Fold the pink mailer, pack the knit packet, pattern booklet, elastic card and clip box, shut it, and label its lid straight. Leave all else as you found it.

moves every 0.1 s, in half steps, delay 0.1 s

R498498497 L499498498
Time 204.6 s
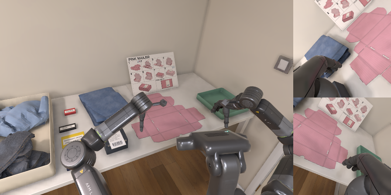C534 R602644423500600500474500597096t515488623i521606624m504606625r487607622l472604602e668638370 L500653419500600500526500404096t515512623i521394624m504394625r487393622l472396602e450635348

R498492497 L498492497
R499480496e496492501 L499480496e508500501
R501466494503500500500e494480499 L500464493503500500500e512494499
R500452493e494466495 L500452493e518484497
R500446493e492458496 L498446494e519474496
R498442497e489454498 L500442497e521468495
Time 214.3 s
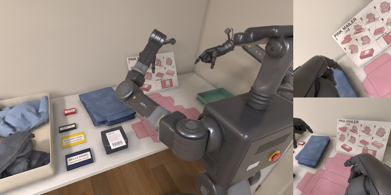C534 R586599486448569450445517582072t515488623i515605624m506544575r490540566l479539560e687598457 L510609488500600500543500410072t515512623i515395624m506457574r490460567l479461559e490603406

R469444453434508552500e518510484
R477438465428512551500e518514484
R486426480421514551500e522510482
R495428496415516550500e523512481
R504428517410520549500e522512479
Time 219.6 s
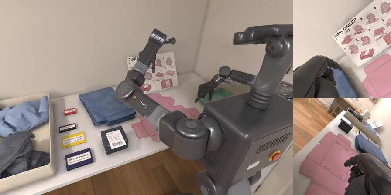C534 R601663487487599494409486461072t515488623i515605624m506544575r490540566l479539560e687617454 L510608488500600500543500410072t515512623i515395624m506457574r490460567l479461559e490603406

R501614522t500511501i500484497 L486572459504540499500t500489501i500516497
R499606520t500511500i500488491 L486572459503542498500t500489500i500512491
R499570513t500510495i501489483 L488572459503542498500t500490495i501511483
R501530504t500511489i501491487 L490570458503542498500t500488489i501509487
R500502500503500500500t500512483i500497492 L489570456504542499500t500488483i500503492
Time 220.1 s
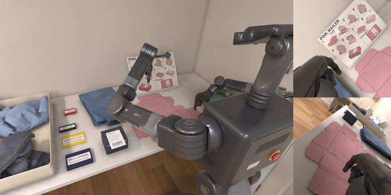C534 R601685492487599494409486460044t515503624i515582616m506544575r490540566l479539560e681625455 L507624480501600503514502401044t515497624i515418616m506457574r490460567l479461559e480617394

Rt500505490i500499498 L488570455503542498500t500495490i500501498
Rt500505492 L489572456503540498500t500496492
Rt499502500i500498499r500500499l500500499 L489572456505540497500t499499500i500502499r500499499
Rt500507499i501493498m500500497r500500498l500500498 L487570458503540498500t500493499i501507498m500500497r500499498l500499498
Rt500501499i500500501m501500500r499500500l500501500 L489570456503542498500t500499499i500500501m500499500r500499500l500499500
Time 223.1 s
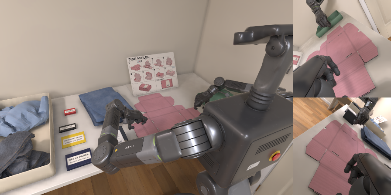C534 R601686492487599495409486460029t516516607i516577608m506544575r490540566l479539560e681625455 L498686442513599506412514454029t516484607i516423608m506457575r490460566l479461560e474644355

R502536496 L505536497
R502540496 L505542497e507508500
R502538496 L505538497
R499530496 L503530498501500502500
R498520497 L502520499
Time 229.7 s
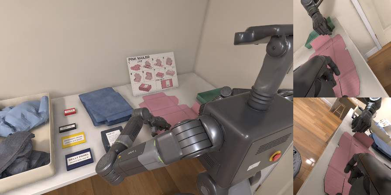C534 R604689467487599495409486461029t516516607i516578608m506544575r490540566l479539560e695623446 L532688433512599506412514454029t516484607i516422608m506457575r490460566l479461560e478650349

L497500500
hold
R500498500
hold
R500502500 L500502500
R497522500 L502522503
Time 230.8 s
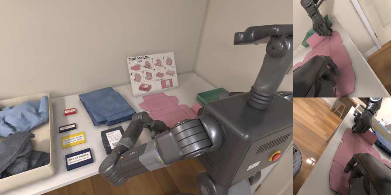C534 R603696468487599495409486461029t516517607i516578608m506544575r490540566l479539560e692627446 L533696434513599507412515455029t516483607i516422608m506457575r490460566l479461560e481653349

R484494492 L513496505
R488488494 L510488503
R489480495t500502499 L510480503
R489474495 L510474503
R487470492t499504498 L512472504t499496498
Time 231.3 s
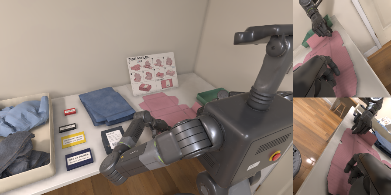C534 R601694467488599495409487461032t517514608i516578608m506544575r490540566l479539560e692627447 L534694435512599507412514454032t517486608i516422608m506457575r490460566l479461560e481653351

R485470489 L515470504t499495497
R478464486t499505497e497486510 L523464508
R468458483t499506497 L533456511t499494497
R461458479 L540458515t499494497
R454466476498498501500t499506497 L547466518t499493497
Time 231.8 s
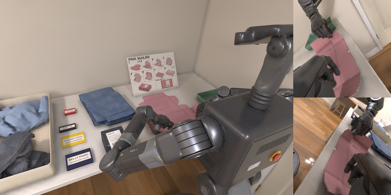C534 R598686466488599496409487461031t516515607i516578608m506544575r490540566l479539560e692623448 L537686437512599507412513454031t516486607i516422608m506457575r490460566l479461560e480652354

R450478474 L551478520
R448488475 L553488523t499497498
R448496475 L552498525t500501500
R449502477498500504500t500497501 L548502522500500497500
R456508480493500515500t500496501 L540508518507500485500t500504501
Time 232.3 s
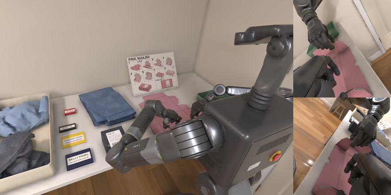C534 R587680460487599495409487460024t515522604i516578608m506544575r490540566l479539560e687624451 L549680442512599507412514455023t515478604i516422608m506457575r490460566l479461560e484653363

R464512484486500529500t500495502 L530512515514500471500t501505501
R475516489483500539500t500495501 L524516513518500463500
R479514491483500542500t500496501 L521514509520500459500t501504501
R484516492485500540500 L516516506520498459500
R487522492485500540500 L511522502519498462500t500503501
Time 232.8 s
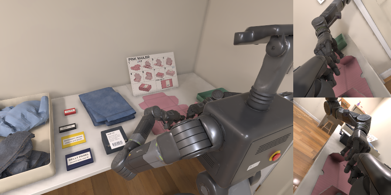C534 R579683456463592484416460463029t516516607i516578608m506544575r490540566l479539560e686633448 L557683446536591518419541458028t516483607i516422608m506457575r490460566l479461560e490659360

R488532494485500538500 L508532501519500464500t500502500
R492534496486500532500t501499500e485552469 L507534503517500468500
R504506502495500511500 L493508497505500489500
R519474509506500488500 L480474492494500512500
R529460514512500472500t501500500 L469460488488500528500
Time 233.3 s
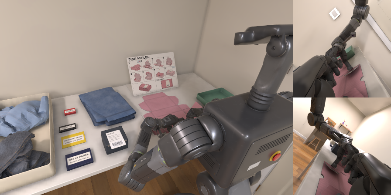C534 R578687456445580476427440468030t516515607i516578608m506544575r490540566l479539560e684644441 L558687446554580528429560463030t516485607i516422608m506457575r490460566l479461560e498667352

R532470514514500468500 L467470484486500532500t500500499
R536484516513500466500t500501500 L462484481483500532500t500499500
R538488522514500468500 L457488484485500530500
R527472542512500472500 L449472507487500526500
R509452565509500479500 L441454534491500521500
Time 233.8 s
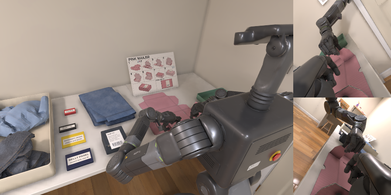C534 R587682461467594486414465462030t516516607i516578608m506544575r490540566l479539560e689631447 L549682442532593517417536457029t516484607i516422608m506457575r490460566l479461560e486657355

R491456587506500484500e458480542 L438456561492500516500
R479472598504500488500e442490546 L438472578493500510500
R471490604503500490500e428498546 L439490590494500509500
R466496605504500492500e418502546 L438496593496500508500
R466500605506500491500e411500544 L440500592497500510500
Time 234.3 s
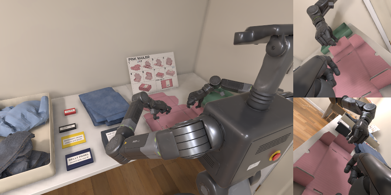C534 R584675483478597490411476461029t516516607i516578608m506544575r490540566l479539560e679626456 L533675459521597510414523455029t516484607i516422608m506457575r490460566l479461560e483649370

R471504604506500491500e406496540 L438504588497500510500
R486518598506500491500 L434518573497500510500
R502536589504500492500 L429536555499500508500
R516560572504500492500 L434560535497500507500
R520570552 L445570519499500506500
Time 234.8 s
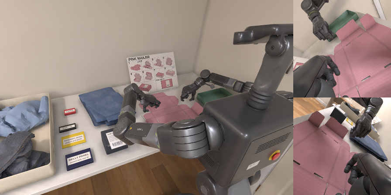C534 R580681507485599493410484460029t516516607i516578608m506544575r490540566l479539560e657626464 L517681477515599507412516455029t516484607i516422608m506457575r490460566l479461560e489641388

R515552528502502496500 L467552506
hold
hold
L500498497
R500498497
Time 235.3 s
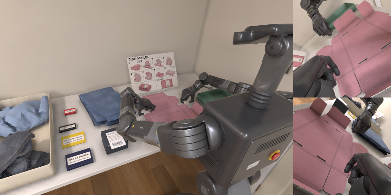C534 R582689513487599494409486461029t516516607i516578608m506544575r490540566l479539560e648628465 L511689479513599507412515455029t516484607i516422608m506457575r490460566l479461560e492640391

hold
R499510498 L502508499
R498530497 L502528499
R497540495 L503540498
R498534497 L503536500
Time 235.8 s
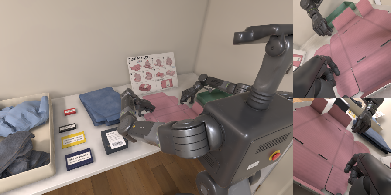C534 R582693513487599494409486461029t516516607i516578608m506544575r490540566l479539560e646629464 L511693479513599507412514455029t516484607i516422608m506457575r490460566l479461560e493641392

R494520495 L506520501
R487508492 L515508504
R485498489 L517500503
R489492491 L514492502
R490484493t500501499 L511484502
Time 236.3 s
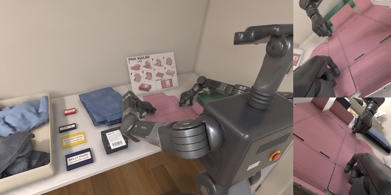C534 R580696512488599495409487461031t516515607i516578608m506544575r490540566l479539560e643631464 L513696480512599507412514454030t516485607i516422608m506457575r490460566l479461560e495641394

R490476493t500503499 L511476502t500498499
R487470492t499503498 L511470502
R486468490t499504498e509486506 L514468502t499496498
R479466488501498502500t499505498 L521466505t499495498
R472460485t498505498 L529460509t499495497e497486510
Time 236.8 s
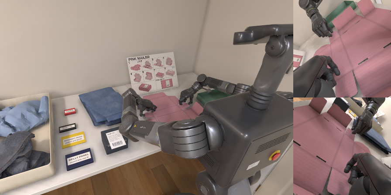C534 R580691512488599495409487461031t517514608i516578608m506544575r490540566l479539560e646630464 L514691480512599507412514454032t516486608i516422608m506457575r490460566l479461560e494641393

R462456481t498505497 L536456513t499494497
R454458476t498506497 L546460516
R450470474 L551472520t499495498
R448484475t498504498 L554484521t499496498
R448494475 L552494522t499499499
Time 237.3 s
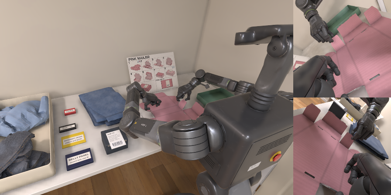C534 R572681508488599496409487460026t516520605i516578608m506544575r490540566l479539560e647626466 L521681484512599507412514454026t516480605i516422608m506457575r490460566l479461560e494637396

R448500475t499499500 L551502523t499501500
R452504478496504508500t499497501 L547506521503496493500t500503501
R462508485493510517500t500496501 L534510517508490484500t500504501
R473512490490514527500t500495501 L524508513513486474500t500504501
R479510491489516533500t500496501 L519506509518484470500t500503501
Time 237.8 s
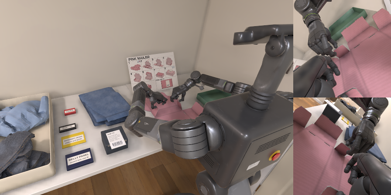C534 R561681503481598493409480464026t515519606i516578608m506544575r490540566l479539560e644628465 L532682489518598510415521452027t516481606i516422608m506457575r490460566l479461560e499639399

R484508492490518534500 L515508507520482469500t500503501
R485510493491518536500t501498501e517540478 L512510504521482471500t500502500
R489514495493518535500t501498500e513542476 L510512503519482472500
R492518499493516535500 L507518503520484473500
R493524497493516532500 L505524504521484475500
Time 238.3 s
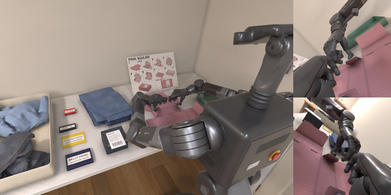C534 R556684502453588490415452480030t516516607i516578608m506544575r490540566l479539560e649638460 L536684492538588530431548446029t515484607i516422608m506457575r490460566l479461560e502650391

R492532496495516531500 L505532504521484475500
R500516500497510517500 L499518498512490486500
R515484504501498494500t500500499 L486486490496502505500
R526460509505488477500 L475462486485512520500t501501500
R529462509507482468500 L470462485480518527500t501500500
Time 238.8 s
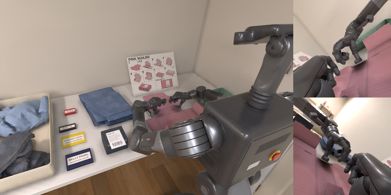C534 R557686503443581491420442486030t516516607i516578608m506544575r490540566l479539560e649646455 L535686492543581539439558447029t515484607i516422608m506457575r490460566l479461560e506656387

R531478510507482465500 L469478480478518528500
R539488514507482465500t500501500 L462488478478518528500
R556484510507482468500t500501500 L471486469481518528500e464456515
R577468502509482474500t500499500e539452517 L490474458481518528500
R595456489508484480500t500499500 L517468448484516529500
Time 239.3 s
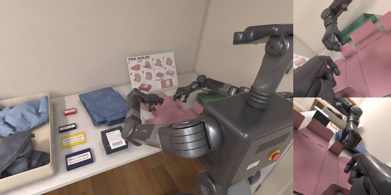C534 R568682506468594489411466470028t516517607i516578608m506544575r490540566l479539560e650634462 L527682486527594518420533449029t516484607i516422608m506457575r490460566l479461560e497646391

R601454477506486484500 L538476446484512526500
R597464461504488485500 L558494447486502525500
R591476445505494487500 L575514450485492523500
R589484432505498487500 L586526449486486522500
R587488426505500487500e604470456 L591530448486484522500
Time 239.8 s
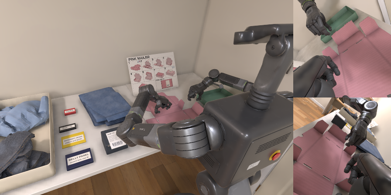C534 R592674498481598493410480461029t516516607i516578608m506544575r490540566l479539560e671626460 L539681474507600504415508448029t516484607i516422608m506457575r490460566l479461560e492643388

R568490440503498490500e576470466 L573524458490486517500
R536494465 L539512475
R507496490499500498500 L510502493
hold
hold
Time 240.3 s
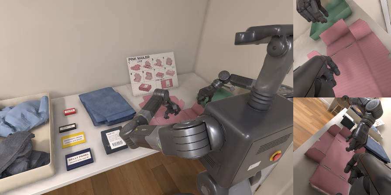C534 R603673489487599495409486460029t516516607i516578608m506544575r490540566l479539560e687621453 L550685467497600498419497442029t516484607i516422608m506457575r490460566l479461560e494646388

hold
hold
R502496496 L501496494
R501496494 L501496494
hold
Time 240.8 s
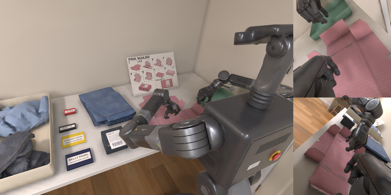C534 R604672489487599495409486461029t516516607i516578608m506544575r490540566l479539560e686621453 L550685467497600498419497442029t516484607i516422608m506457575r490460566l479461560e494646389

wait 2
Lt500500501i500499502
Lt501504508i500493510m499499511
Lt502513515i502483516m499491532
Lt498522515i506476513m499463547
Lt498523508i505481506m501440538
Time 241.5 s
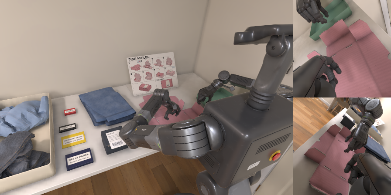C534 R604672489487599495409486461029t516516607i516578608m506544575r490540566l479539560e687621453 L550685467497600498419497442046t518492619i517409622m505454597r490460566l479461560e494646388

Lt499514502i504491501m501454519
Lt500506500i503497500m501471502
Lt500503499m500489499
Lm500493499
hold
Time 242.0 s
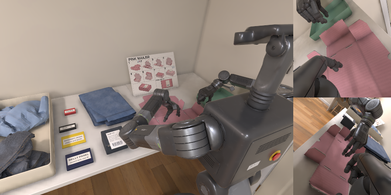C534 R604672489487599495409486461029t516516607i516578608m506544575r490540566l479539560e687621453 L550685467497600498419497442096t516511623i523395625m506396625r490460566l479461560e494646388

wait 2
Rt501499503i500502504m500500502
Rt502493511i501511513m499504519
Rt501483516i502521516m499521540
Rt498476513i504522511m500553546
Rt498479505i506515503m501553530
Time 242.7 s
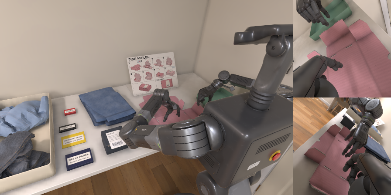C534 R604672489487599495409486461044t518509618i517590621m505547595r490540566l479539560e687621453 L550685467497600498419497442096t516512623i524395625m506394625r490460566l479461560e494646388

Rt499489500i503504501m501536511
Rt499495499i504503500m501519500
hold
hold
hold
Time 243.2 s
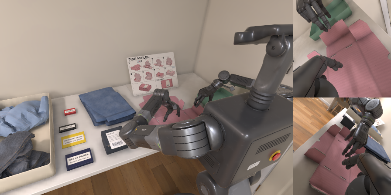C534 R604672489487599495409486461096t515488623i523606624m506604626r490540566l479539560e687621453 L550685467497600498419497442096t516512623i524395625m506394625r490460566l479461560e494646388

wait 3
R503500500500500503500t500503501i500497501m500496500 Lt499491502i500504501m500504500
R505500504497500507500t500509501i500491501m500491500 Lt499489502i500509501m500509500
R507502507497500510500t500511501i500488501m500488500 Li500509500m500511500
R507502507495500511500t500512501i500489500m500488500 Lt500495500i500503499m500506500
R508502504495500511500t500512500i500490499m500488500 Li500501499m500504500
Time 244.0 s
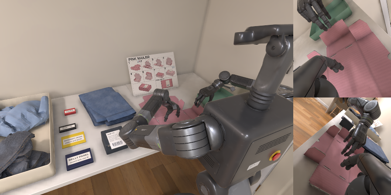C534 R604673490484598493410482461086t515496624i524596626m506598625r490540566l479539560e687621453 L550685467497600498419497442084t515503625i523405626m506402625r490460566l479461560e494646388

R508502504497500510500t500512500i500489500m500488500 L500502497t500493500i500501500m500504500r500500499l500500499
R508502504497500510500t500511500i500488500m500488500 L500524497t500499500i500501500m500501500
R506502505497500510500t500512500i500488500m500488500 L502544496t500501500
R506502505495500511500t500511500i500489500m500490500 L502546496498500501500
R507502507497500510500t500509500i500495500m500495500 L502532499r500500501l500500501
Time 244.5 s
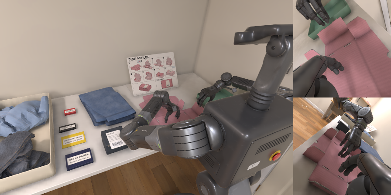C534 R606674492475596490412473461051t515513625i524579625m506579625r490540566l479539560e687623452 L551689467497600498419497442078t515499624i523406625m506406625r490460566l479461559e495648388

R509502506497500510500t500502500i500497500m500497500 L500520500
R508502504497500510500t500498500m500499500 L497524495m500498501
R507504507494500509500t501505499i500495499m500496499r500501499l500500499 L497526495
R506508508496500508500t500502500i500499500m500499500r500501500l501500500 Lm500496501
R495526503496500505500t501506499i500497500m500498500r500500499l500500499 Li500498500
